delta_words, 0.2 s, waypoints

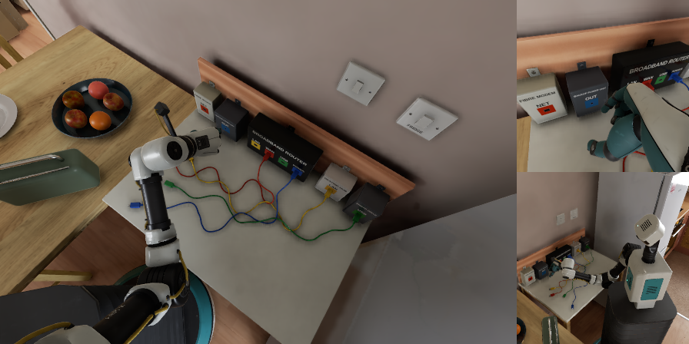R -120 674 424, -17 82 55, 96 1 29, 32, tips 15 14 125, 15 80 126, 6 43 74, -10 41 66, -22 39 59. Base. Camera 787, 6 91 41, 100 -7 0

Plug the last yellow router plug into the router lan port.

R tipaway 0 close 1t500500500i500500500m500500499r500500500l501500499 B495501533
